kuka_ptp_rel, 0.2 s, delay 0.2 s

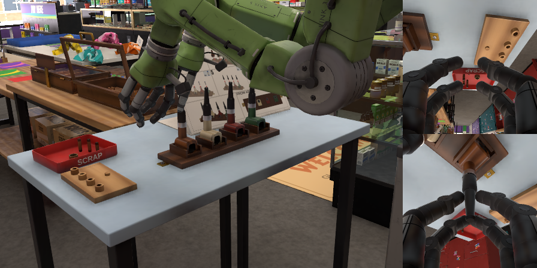R joints -33 -2 40 70 149 108 45, 503 97 144, 25 24 -94, -70 71 -1, 13, tips 18 -14 146, 18 15 146, -18 7 146, -18 -8 145. L joints 8 -31 27 119 148 106 53, 425 240 159, 47 4 -88, -8 100 0, 17, tips 18 17 147, 18 -17 146, -18 -17 147, -18 17 147. Torso joints 830. Base. Camera -317 713 401, 72 -61 -32, -66 -75 -3

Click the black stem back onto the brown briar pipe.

R: PTP_REL {A1 1.04, A2 -5.36, A3 5.20, A4 5.26, A5 -2.53, A6 6.35, A7 -3.82}
R: GRIP(41.9)
R: SET_thumb({thumb_x 0.0, thumb_y -3.3, thumb_z 0.3})
R: SET_index({index_x 0.0, index_y 2.7, index_z -0.2})
R: SET_middle({middle_x 0.0, middle_y 5.2, middle_z 0.1})
R: SET_ring({ring_x 0.0, ring_y -3.6, ring_z 0.2})
L: PTP_REL {A1 -0.09, A2 -0.09, A3 0.02, A4 0.10, A5 -0.06, A6 0.01, A7 0.07}
L: GRIP(17.6)
